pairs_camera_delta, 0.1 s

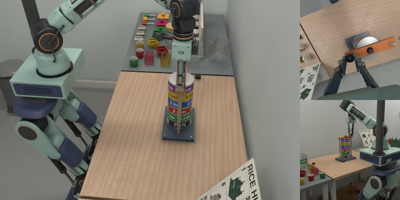R 110 -61 1097, 3 77 64, 19 -63 75, 27. Base. Camera 934, -2 -77 -64

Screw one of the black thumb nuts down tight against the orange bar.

position x=+0 y=-1 z=-1 rotation rx=+0.6 ry=+19.7 rz=+16.2 grip=-26 | base forward=+0 left=+0 turn_left=+0.0
